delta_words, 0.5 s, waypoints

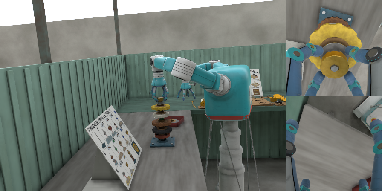R 331 409 2105, -1 100 0, -43 0 -90, 126, tips 0 -73 123, 73 0 123, 0 72 123, -72 0 123. L 77 277 1441, 1 100 0, 62 -1 79, 49, tips 0 31 123, 31 0 123, 0 -31 123, -32 0 123. Base. Camera 1324, -1 17 99, 100 7 0

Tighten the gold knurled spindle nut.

R right 0t500500500i499500500m500500500r500500500 L up 1 tipnear 1 ccw 68 open 1t500500500i500500500m500500500r500500500 B500500500
